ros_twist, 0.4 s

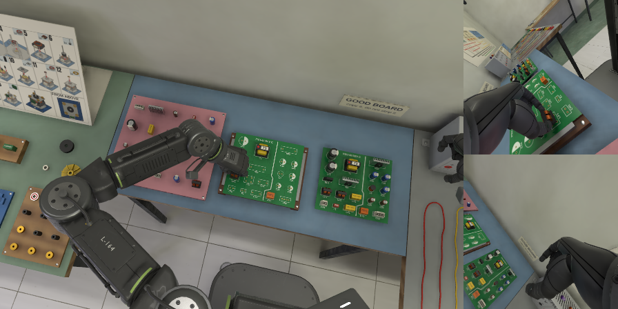R 439 -199 357, 0 0 -100, 97 26 0, 29, tips 13 10 104, 12 68 105, 6 37 63, -8 34 56, -18 32 50. L 417 196 59, 0 0 -100, 0 100 0, 11, tips 12 -23 104, 13 -55 105, 5 -38 53, -8 -36 47, -18 -35 42. Base. Camera 152 145 1009, 31 7 -95, 22 -98 0

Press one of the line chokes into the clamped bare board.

right_twist: {linear: {x: 0.000, y: 0.000, z: 0.000}, angular: {x: 0.00, y: 0.00, z: 0.00}}
right_gripper: {position: 0.030}
right_thumb: {thumb_x: 0.000, thumb_y: 0.000, thumb_z: 0.000}
right_index: {index_x: 0.000, index_y: 0.000, index_z: 0.000}
right_middle: {middle_x: 0.000, middle_y: 0.000, middle_z: 0.000}
right_ring: {ring_x: 0.000, ring_y: 0.000, ring_z: 0.000}
right_little: {little_x: 0.000, little_y: 0.000, little_z: 0.000}
left_twist: {linear: {x: 0.000, y: -0.001, z: -0.002}, angular: {x: 0.01, y: 0.00, z: 0.01}}
left_gripper: {position: 0.000}
left_thumb: {thumb_x: 0.000, thumb_y: 0.000, thumb_z: 0.000}
left_index: {index_x: 0.000, index_y: 0.000, index_z: 0.000}
left_middle: {middle_x: 0.000, middle_y: 0.000, middle_z: 0.000}
left_ring: {ring_x: 0.000, ring_y: 0.000, ring_z: 0.000}
left_little: {little_x: 0.000, little_y: 0.000, little_z: 0.000}
cmd_vel: {linear: {x: 0.000, y: 0.000}, angular: {z: 0.000}}
